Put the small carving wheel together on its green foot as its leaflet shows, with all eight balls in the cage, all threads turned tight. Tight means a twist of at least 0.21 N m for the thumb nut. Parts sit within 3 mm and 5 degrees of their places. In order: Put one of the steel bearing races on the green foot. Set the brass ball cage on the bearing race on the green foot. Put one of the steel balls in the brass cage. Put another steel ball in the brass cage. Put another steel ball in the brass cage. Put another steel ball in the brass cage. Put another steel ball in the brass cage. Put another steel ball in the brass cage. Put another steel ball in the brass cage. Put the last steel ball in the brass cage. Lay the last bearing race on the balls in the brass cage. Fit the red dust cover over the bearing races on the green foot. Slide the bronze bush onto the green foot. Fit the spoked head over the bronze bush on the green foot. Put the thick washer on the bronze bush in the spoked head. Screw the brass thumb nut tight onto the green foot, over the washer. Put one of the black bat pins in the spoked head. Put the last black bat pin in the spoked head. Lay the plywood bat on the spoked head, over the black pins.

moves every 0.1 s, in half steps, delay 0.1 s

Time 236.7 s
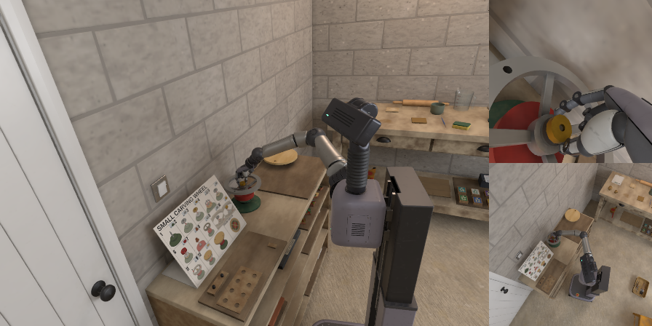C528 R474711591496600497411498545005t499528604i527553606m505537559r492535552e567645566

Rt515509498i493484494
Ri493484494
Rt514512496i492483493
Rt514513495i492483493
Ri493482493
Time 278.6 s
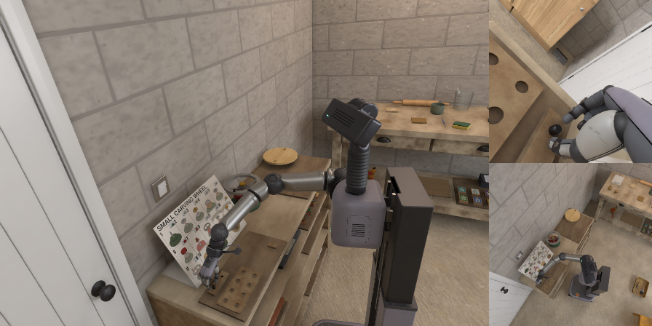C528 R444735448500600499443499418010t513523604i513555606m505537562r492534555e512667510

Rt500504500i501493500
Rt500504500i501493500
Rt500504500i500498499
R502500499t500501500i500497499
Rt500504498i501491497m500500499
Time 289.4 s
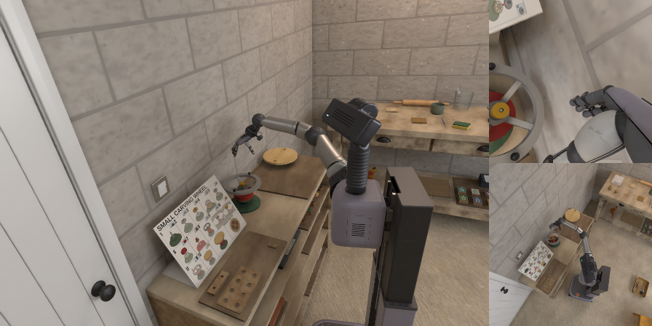C528 R480675603503599513400503498080t513489603i517588605m503589605r489590602e566643565

R533548524575430466500
R531546525583416460500
R529542524589406455500
R520534520591398450500e531524510
R512526512592394447500
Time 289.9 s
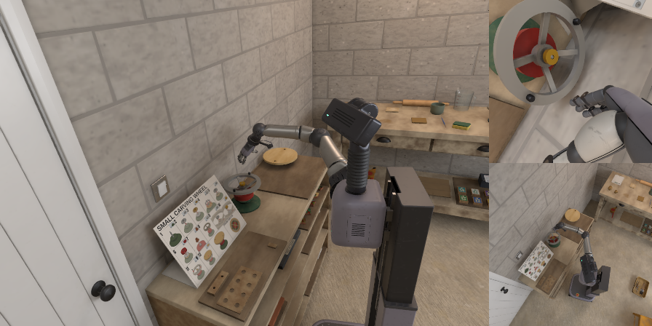C528 R487685611498567574427550453080t513489603i517588605m503589605r489590602e573647568

R501520502592394445500
R492512488588396447500
R485506476582402449500
R483504468575412453500
R481502463567424459500
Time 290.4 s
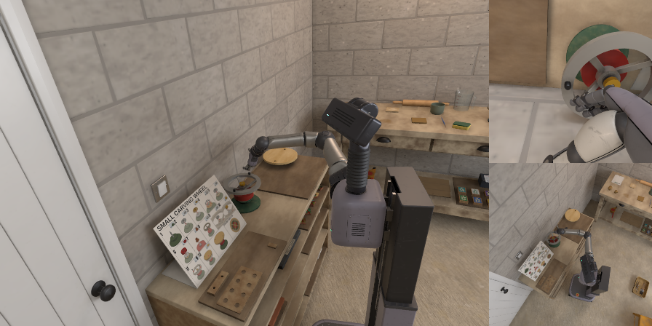C528 R484687610453523585486593467080t513489603i517588605m503589605r489590602e578651569

R482500464555438466500e515522504
R485498467542452476500e512518503
R492498477526470486500e510514502
R496496486515484493500e503506501
hold
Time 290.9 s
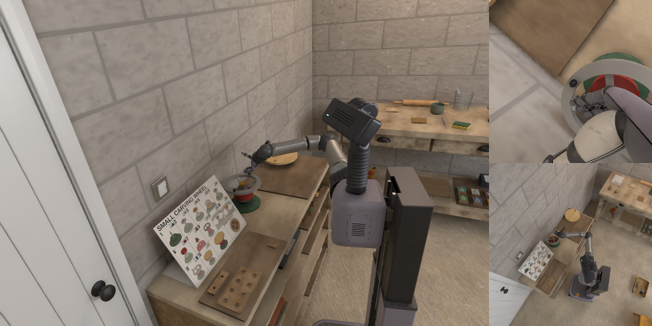C528 R480687603425508565513599503080t513489603i517588605m503589605r489590602e581655570

hold
R499500498
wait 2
B499495498
B495486492
B491474485
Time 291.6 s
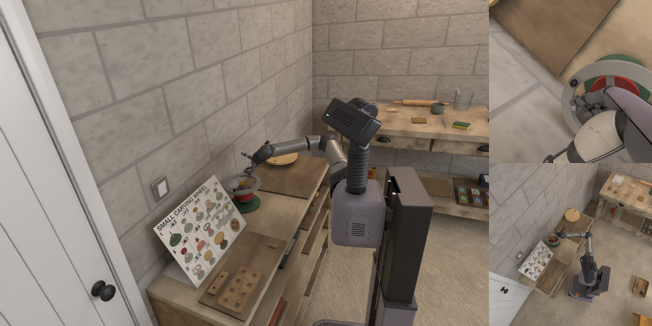C528 R481686604425508565513599503080t513489603i517588605m503589605r489590602e584655572

B487463479
B484454474
B481447470
B479442466
B478439465
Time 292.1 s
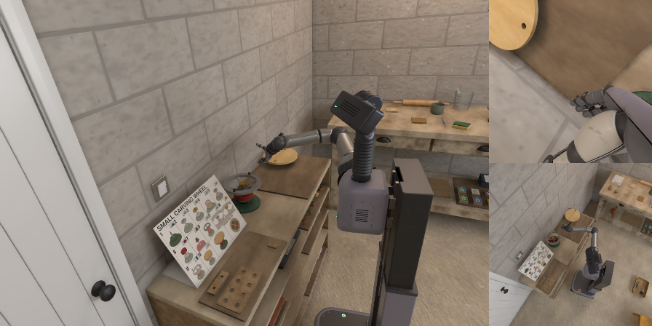C528 R504687630430508571513599502080t513489603i517588605m503589605r489590602e603655589

B478439465
B479441466
B481445468
B483452473
B486461478
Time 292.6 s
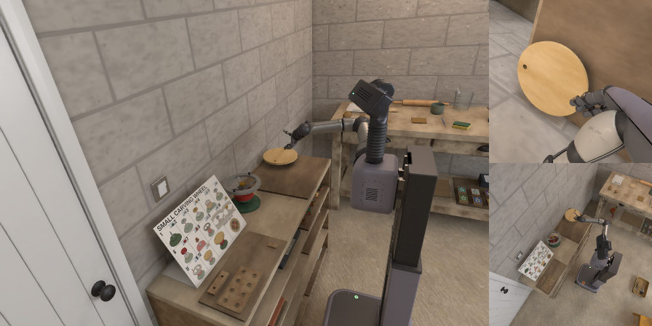C528 R550687671441508580513599500080t513489603i517588605m503589605r489590602e644655618

B490472483
B494483490
hold
hold
hold
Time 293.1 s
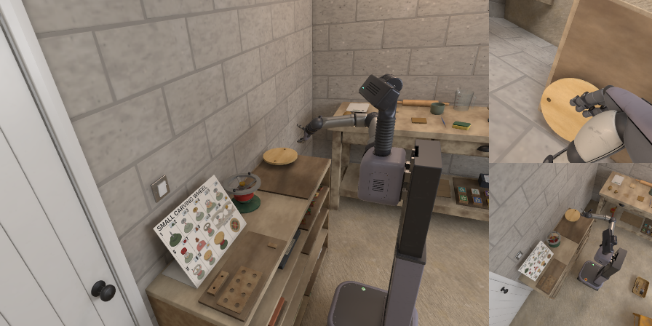C528 R565687682444508582513599500080t513489603i517588605m503589605r489590602e654655624

hold
hold
hold
hold
hold
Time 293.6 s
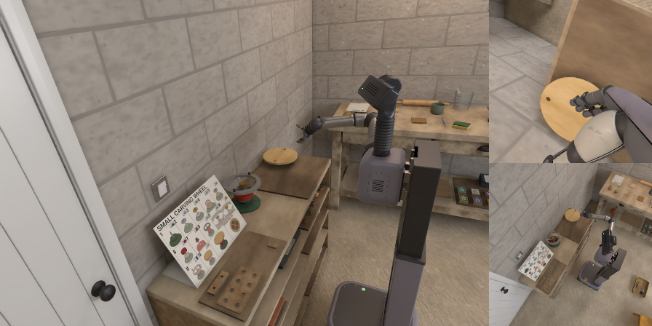C528 R565687682444508583513599500080t513489603i517588605m503589605r489590602e654655624

R499518498t500505501i500494500m500493500r500494500
R499542498t500512501i500488500m500487500r500488500
R499572498t500508501i500489500m500488500r500488500
R498592496500498500500t500506500i500495500m500495500r500496500
R498610496t500501500r500497500
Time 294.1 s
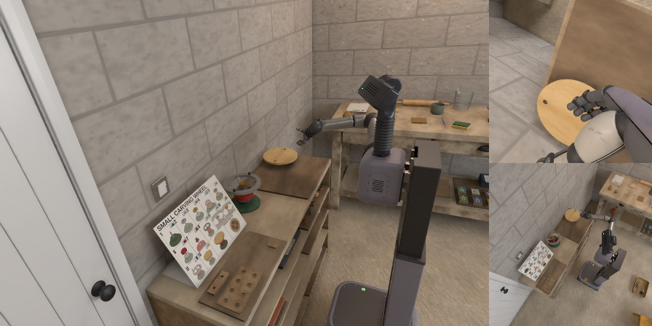C528 R564693682444508583513599500066t513499605i517577605m503578605r489579602e653656624

R498616496t500507500i500496500m500498500
R498614495t500503500i501500500m500499500
R498608495500498500500t500506500i500498500m500498500
R498588495t500499500i500502500m500499500
R498566496t500499500
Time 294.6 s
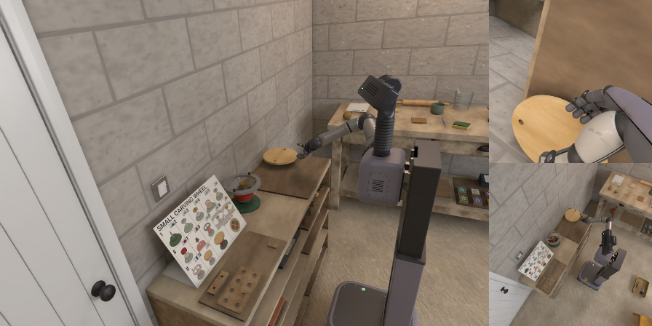C528 R564720682443507582513599500057t513505605i518574605m503576605r489576602e643657626

R498536496
R501516497
Rm500501500e504506500
hold
hold
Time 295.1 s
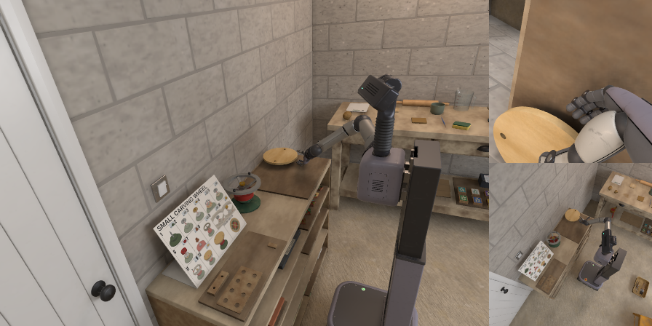C528 R564727681443507582513599500059t513503605i517575605m503576605r489576602e641659626

hold
R491496509
R483494521499500498500
R476496533
R472496539
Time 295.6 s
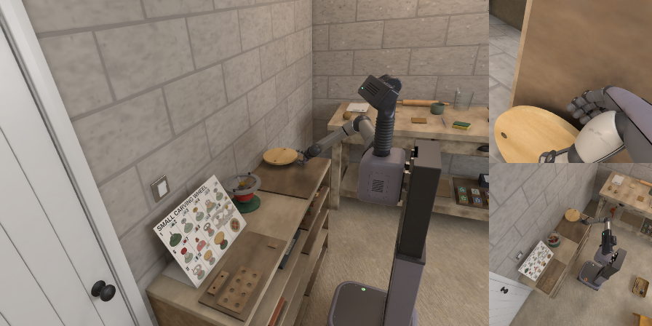C528 R563727683443508582513599500059t513503605i517575605m503576605r489576602e639658626

R473498537
R478496530
R488498517
hold
hold
